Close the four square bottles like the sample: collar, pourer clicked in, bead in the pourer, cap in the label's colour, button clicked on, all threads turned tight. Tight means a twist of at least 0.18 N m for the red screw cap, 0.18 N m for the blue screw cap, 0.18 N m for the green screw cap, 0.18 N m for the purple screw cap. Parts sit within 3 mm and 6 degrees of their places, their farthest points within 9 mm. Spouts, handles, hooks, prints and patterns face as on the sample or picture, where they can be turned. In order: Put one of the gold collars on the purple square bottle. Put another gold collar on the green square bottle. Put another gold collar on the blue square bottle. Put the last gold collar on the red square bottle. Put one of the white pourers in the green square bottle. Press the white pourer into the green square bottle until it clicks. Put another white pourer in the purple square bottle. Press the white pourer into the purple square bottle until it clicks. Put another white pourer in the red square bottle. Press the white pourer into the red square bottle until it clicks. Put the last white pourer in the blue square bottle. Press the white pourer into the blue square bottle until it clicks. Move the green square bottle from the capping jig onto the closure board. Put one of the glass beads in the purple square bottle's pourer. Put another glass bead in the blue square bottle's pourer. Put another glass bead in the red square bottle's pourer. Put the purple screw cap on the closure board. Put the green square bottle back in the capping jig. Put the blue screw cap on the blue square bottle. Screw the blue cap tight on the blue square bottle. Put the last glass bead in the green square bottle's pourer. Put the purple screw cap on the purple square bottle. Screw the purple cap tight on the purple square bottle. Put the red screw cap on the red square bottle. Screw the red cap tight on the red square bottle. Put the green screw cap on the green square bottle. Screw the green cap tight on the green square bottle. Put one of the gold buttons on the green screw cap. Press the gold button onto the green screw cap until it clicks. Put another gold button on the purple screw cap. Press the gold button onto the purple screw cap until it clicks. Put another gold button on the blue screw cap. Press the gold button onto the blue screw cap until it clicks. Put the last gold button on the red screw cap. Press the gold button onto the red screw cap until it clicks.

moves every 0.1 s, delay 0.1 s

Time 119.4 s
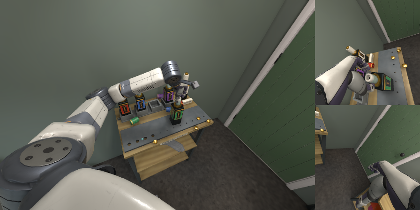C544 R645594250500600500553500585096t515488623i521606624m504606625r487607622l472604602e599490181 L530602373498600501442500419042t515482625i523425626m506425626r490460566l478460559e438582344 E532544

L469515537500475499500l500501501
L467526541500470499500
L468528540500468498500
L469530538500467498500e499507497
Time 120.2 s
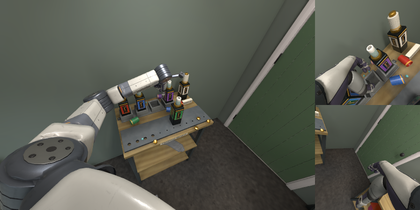C544 R645594250500600500553500585096t515488623i521606624m504606625r487607622l472604602e599490181 L506618403503600500519500402042t515482625i523425626m506425626r490460566l479461560e435586342 E532544

L472534535500467499500
L474534532500470499500
L477533529501473499500
L481531525501477499500
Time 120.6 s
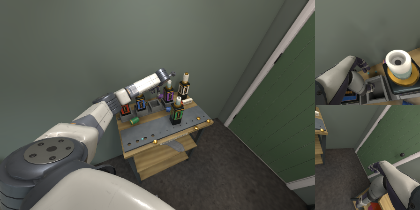C544 R645594250500600500553500585096t515488623i521606624m504606625r487607622l472604602e599490181 L494632417504600501562499421042t515482625i523425626m506425626r490460566l479461560e444589342 E532544

L484530521501482499500
L489526514500487500500
L494520508500492500500
L498510503501496500500
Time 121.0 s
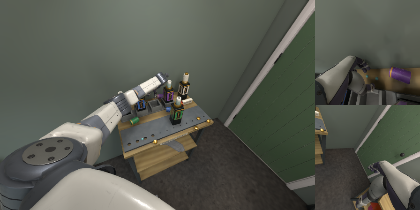C544 R645594250500600500553500585096t515488623i521606624m504606625r487607622l472604602e599490181 L487644425504600503581498441042t515482625i523425626m506425626r490460566l479461560e455590342 E532544

hold
hold
hold
L501502500t500498500i500502500m500502500
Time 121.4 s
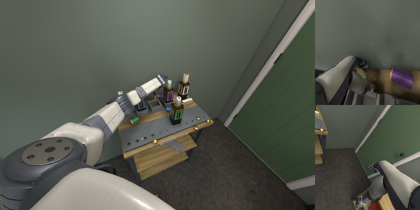C544 R645594250500600500553500585096t515488623i521606624m504606625r487607622l472604602e599490181 L486647426504600504583499444042t515482625i523425626m506425626r490460566l479461560e457590342 E532544

L501508501t500495500i500505500m500506500
L502514501t500495500i500506500
L502518500t500495500i500506500m500506500
L501519500t500495500i500505500m500505500
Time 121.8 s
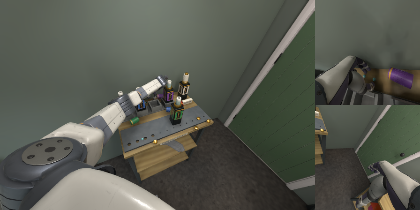C544 R645594250500600500553500585096t515488623i521606624m504606625r487607622l472604602e599490181 L487650427504600504583499444033t515478625i523429626m506430626r490460566l479461560e459591342 E532544

L500518500t500495500
L500513501t500497499i500502499m500502499l500500499
L500508501t500497499i500502499m500502499r500500498l500500498
L501505500t500499500i501500500m501500500r500500501l501500500
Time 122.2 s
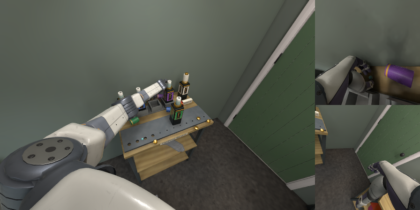C544 R645594250500600500553500585096t515488623i521606624m504606625r487607622l472604602e599490181 L487657427504600504583499444023t515473624i523434625m506434625r490460566l478461560e463592340 E532544

Lm500499500r500500501
Ll500500501
hold
Li499500500
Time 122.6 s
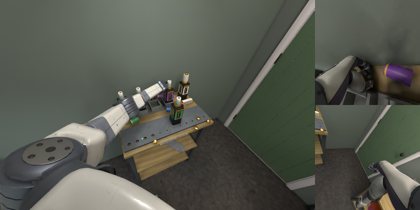C544 R645594250500600500553500585096t515488623i521606624m504606625r487607622l472604602e599490181 L487658427504600504583499444022t515472624i524434625m506435625r490460566l478461560e463592340 E532544

hold
Lt500495500i500505500m500504501
hold
Lt500495500i500505500m500504500
Lt500496500i500505500m500505500
Lt500496500i500505500m500505500
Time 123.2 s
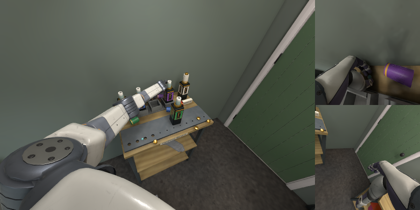C544 R645594250500600500553500585096t515488623i521606624m504606625r487607622l472604602e599490181 L487658427504600504583499444013t515467624i524439625m506438625r490460566l478461560e463592340 E532544

L500501500t500496500i500505500m500505500
Lt499500500i500506500m500501500
Lt500497499i499502499m500501499
Lt500496498m500501499r500500498l501500499
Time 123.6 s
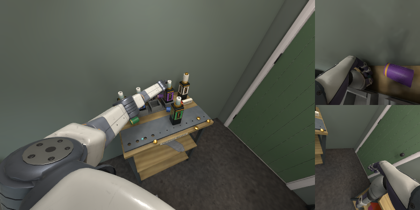C544 R645594250500600500553500585096t515488623i521606624m504606625r487607622l472604602e599490181 L487658427504600504583499444007t515465625i524444626m506442626r490460566l478461560e463592340 E532544

Li499499499r500500497l501499498
hold
Li500501500l500500498
hold
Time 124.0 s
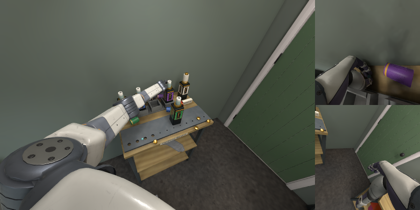C544 R645594250500600500553500585096t515488623i521606624m504606625r487607622l472604602e599490181 L487658427504600504583499444007t515464624i524443625m506442625r490460564l479460558e463593340 E532544

hold
L500490500
L500477500
L500463498500504500500e476492506
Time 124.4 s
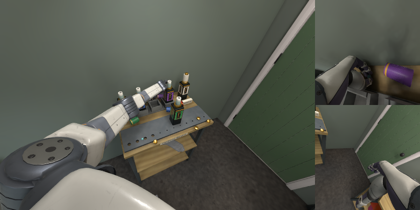C544 R645594250500600500553500585096t515488623i521606624m504606625r487607622l472604602e599490181 L487657426504600504583499444007t515464624i524443626m506442625r490460563l479461557e463592340 E532544

L502453495500509500500e468490506
L505448491499516501500e465489505
L508444489499521501500
L512442489499527501500
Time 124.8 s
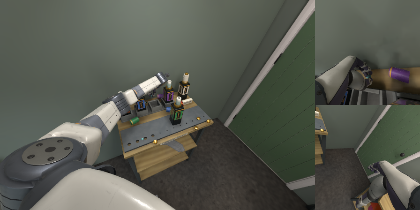C544 R645594250500600500553500585096t515488623i521606624m504606625r487607622l472604602e599490181 L488639425504600503576499435007t515464624i524443626m506442625r490460563l479461557e451589342 E532544

L516441490499530501500
L521442490499532502500
L526444491500532502500
L533449493500531501500e501478507
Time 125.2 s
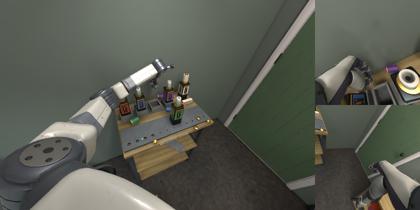C544 R646594250500600500553500585096t515488623i521606624m504606625r487607622l472604602e599490181 L494615420502600501543500410007t515464624i524443626m506442625r490460563l479461557e441582344 E532544

L540456495499530501500
L546469498499526501500
L546484500500521501500
L535499501500514501500
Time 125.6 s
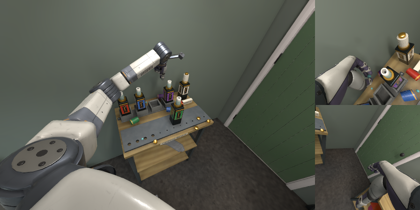C544 R646594250500600500553500585096t515488623i521606624m504606625r487607622l472604602e599490181 L510596418501600500502500400007t515464624i524443626m506442625r490460563l479461557e445574347 E532544

L520506502500508500500
L508507501
L501503500500501499500
hold
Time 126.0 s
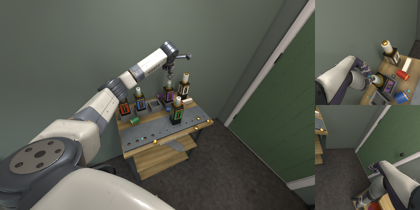C544 R645594250500600500553500585096t515488623i521606624m504606625r487607622l472604602e598490181 L520597418500600500488500401007t515464624i524443626m506442625r490460563l479461557e452574348 E532544

hold
hold
L500505501
L499510501
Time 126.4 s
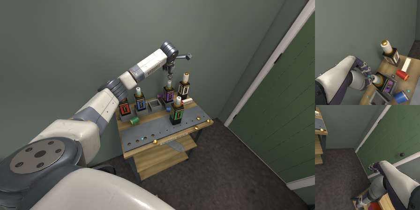C544 R645594250500600500553500585096t515488623i521606624m504606625r487607622l472604602e599490181 L520597418500600500488500401007t515464624i524443626m506442625r490460563l479461557e452574348 E532544

L499511500
L500509500
hold
L500502500
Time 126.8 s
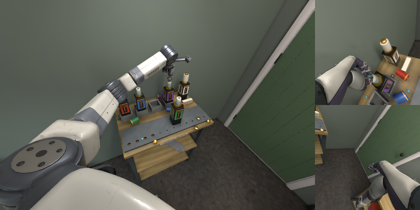C544 R645594250500600500553500585096t515488623i521606624m504606625r487607622l472604602e599490181 L520601418500600500488500401007t515464624i524443626m506442625r490460563l479461557e451576347 E532544

hold
hold
Lt500499500m500501500
Lt500501500i500501500m500501500
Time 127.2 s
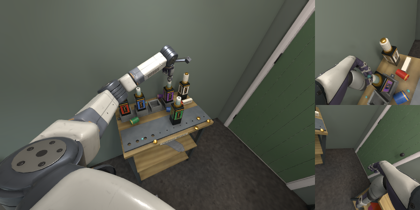C544 R645594250500600500553500585096t515488623i521606624m504606625r487607622l472604602e599490181 L520601418500600500488500401007t515464624i524443626m506442625r490460563l479461557e451576347 E532544

Lt500502500i500498500m500498500
Lt500504500i500495500m500495500
Lt500507500i500490500m500492500r500500501l500500501
Lt500505500i500492500m500494500r500500502l500500502
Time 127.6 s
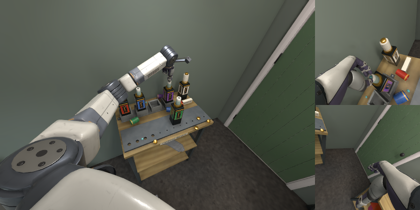C544 R645594250500600500553500585096t515488623i521606624m504606625r487607622l472604602e599490181 L520601418500600500488500401013t515468624i524440626m506439625r490460563l479461557e451576347 E532544

Li500496500m500497500
hold
L496496499500498500500r500500501l500500501
L490489499500495500500
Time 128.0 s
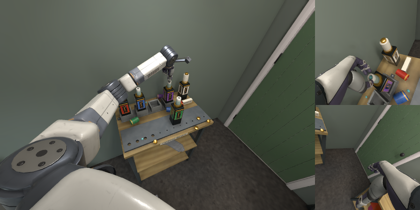C544 R645594250500600500553500585096t515488623i521606624m504606625r487607622l472604602e599490181 L520601418500600500488500401022t515472624i524434626m506434625r490460565l478461559e451576347 E532544

L479490498500488500500
L467500496501480500500
L459512495501473500500e479505497
L456518497501468500500
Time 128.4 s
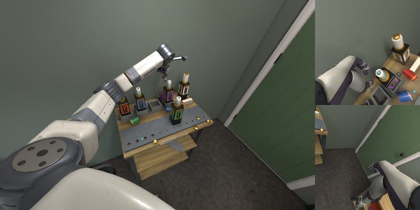C544 R645594250500600500553500585096t515488623i521606624m504606625r487607622l472604602e599490181 L509600417500600501510501400023t515472624i524434626m506434625r490460566l478461559e447576347 E532544

L458521499500465500500
L460524500500464500500
L462528502500463500500
L465530504501463500500
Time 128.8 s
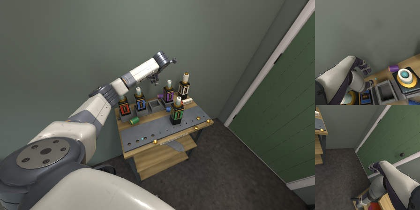C544 R645594250500600500553500585096t515488623i521606624m504606625r487607622l472604602e599490181 L492609417501600502556501417023t515472624i524434626m506434625r490460566l478461559e441580345 E532544

L467533506501465500500
L471536509501467501500
L477537512500471500500
L483536513500476500500
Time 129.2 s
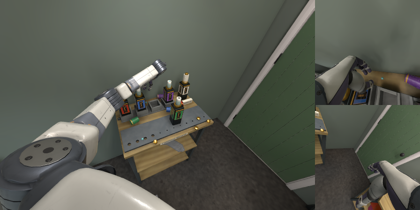C544 R646594250500600500553500585096t515488623i521606624m504606625r487607622l472604602e599490181 L479623420499600503589502454023t515472624i524434626m506434625r490460566l478461559e446584344 E532544

L489538511501484500500
L496542505501493501500
L499541501e512508497
L500532500500500500500
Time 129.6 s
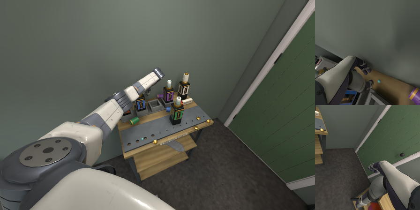C544 R645594250500600500553500585096t515488623i521606624m504606625r487607622l472604602e599490181 L475640423499600503596502472023t515472624i524434626m506434625r490460566l478461559e456587343 E532544

L499520500
hold
hold
hold
